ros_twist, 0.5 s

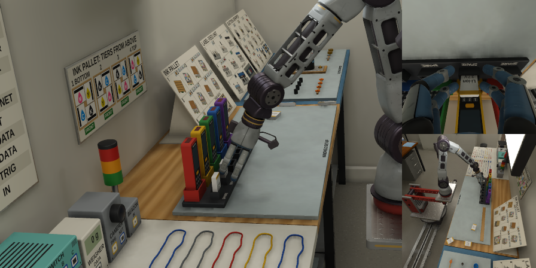R 782 126 866, 45 0 -89, 0 100 0, 51, tips 18 -34 147, 18 34 147, -18 29 145, -18 -29 145. Base. Camera 406 1586 1506, 28 -90 -33, -96 -26 -11

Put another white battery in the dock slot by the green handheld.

twist: {linear: {x: -0.010, y: -0.032, z: 0.076}, angular: {x: 0.02, y: 0.12, z: -0.42}}
gripper: {position: 0.046}
thumb: {thumb_x: 0.000, thumb_y: 0.005, thumb_z: 0.000}
index: {index_x: 0.000, index_y: -0.009, index_z: 0.000}
middle: {middle_x: 0.000, middle_y: -0.007, middle_z: 0.000}
ring: {ring_x: 0.000, ring_y: 0.008, ring_z: 0.000}
cmd_vel: {linear: {x: 0.000, y: 0.000}, angular: {z: 0.000}}
